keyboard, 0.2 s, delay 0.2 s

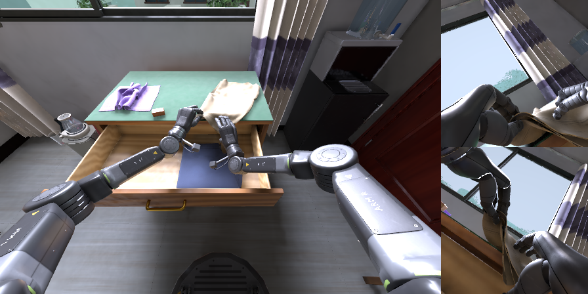R -4 494 531, -27 47 84, -14 -88 44, 90, tips 15 -6 125, 21 99 126, 4 99 125, -13 100 122, -28 99 105. L -95 421 551, 36 49 80, -14 87 -47, 0, tips 18 -42 123, 21 -57 126, 3 -55 125, -13 -48 121, -28 -50 109. Base. Head 0 39. Camera 632, 0 76 65, 100 0 0

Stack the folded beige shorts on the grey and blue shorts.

R> a2 r1 w12 i1 j1
